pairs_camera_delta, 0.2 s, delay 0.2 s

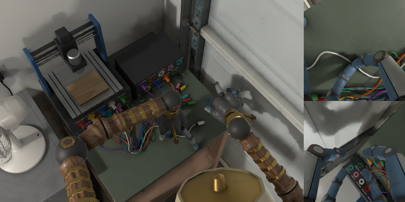R 290 -26 1567, -8 -44 89, -91 40 12, 62, tips 0 -41 179, 40 0 179, 0 41 179, -41 0 179. L 79 139 1624, 3 50 87, -56 73 -40, 0, tips 0 7 164, 134 0 166, 0 -8 164, -141 0 161. Base. Camera 2301, -3 -50 -87

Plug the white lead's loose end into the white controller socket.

R: position x=+0 y=+0 z=+0 grip=+1 thumb thumb_x=+0 thumb_y=+0 thumb_z=+0 index index_x=+0 index_y=+0 index_z=+0 middle middle_x=+0 middle_y=+0 middle_z=+0 ring ring_x=+1 ring_y=+0 ring_z=+0 | L: position x=-7 y=-26 z=-53 rotation rx=+1.0 ry=+1.4 rz=-3.6 thumb thumb_x=+0 thumb_y=-9 thumb_z=-7 index index_x=-11 index_y=+0 index_z=+7 middle middle_x=+0 middle_y=+13 middle_z=-10 ring ring_x=+14 ring_y=+0 ring_z=+9 | base forward=+0 left=+0 turn_left=+0.0
